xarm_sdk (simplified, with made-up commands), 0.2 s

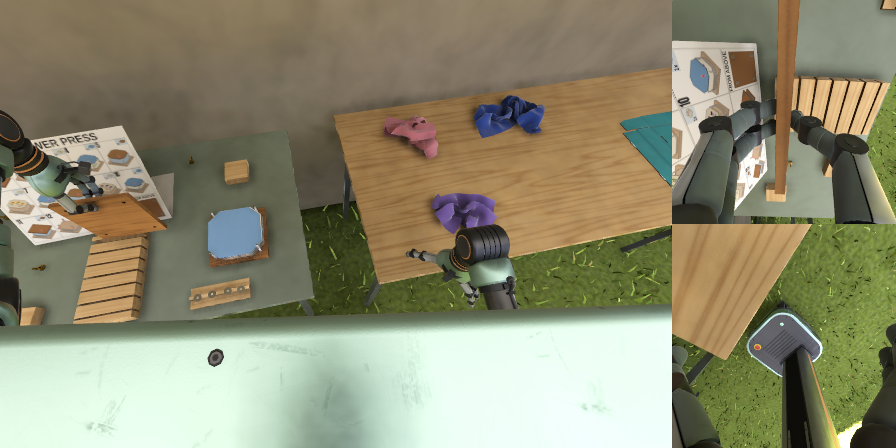R 300 -283 95, 0 -1 -100, -67 -74 1, 126, tips 0 -98 130, 12 96 133, -12 96 132. L 478 589 229, 0 1 -100, -99 -15 0, 6, tips 0 11 145, 12 -12 146, -12 -11 147. Base. Camera 115 0 803, 45 -2 -89, -3 -100 0
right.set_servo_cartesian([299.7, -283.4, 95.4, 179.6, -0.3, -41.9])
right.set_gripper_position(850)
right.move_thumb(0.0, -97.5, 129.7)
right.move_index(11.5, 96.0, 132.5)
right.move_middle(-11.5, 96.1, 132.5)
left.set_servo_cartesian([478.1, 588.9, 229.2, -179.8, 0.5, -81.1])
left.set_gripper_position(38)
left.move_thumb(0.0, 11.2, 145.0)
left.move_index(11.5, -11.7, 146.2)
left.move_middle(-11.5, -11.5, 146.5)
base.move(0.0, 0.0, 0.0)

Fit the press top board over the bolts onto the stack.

right.set_servo_cartesian([300.4, -283.5, 95.1, 179.7, -0.2, -41.9])
right.move_index(11.5, 97.1, 131.7)
right.move_middle(-11.5, 97.2, 131.7)
left.set_servo_cartesian([486.8, 531.9, 236.9, -179.1, 0.1, -81.1])
left.set_gripper_position(0)
left.move_thumb(0.0, -14.7, 129.7)
left.move_index(11.5, 7.8, 136.8)
left.move_middle(-11.5, 10.0, 135.8)
base.move(0.1, -0.1, 0.0)
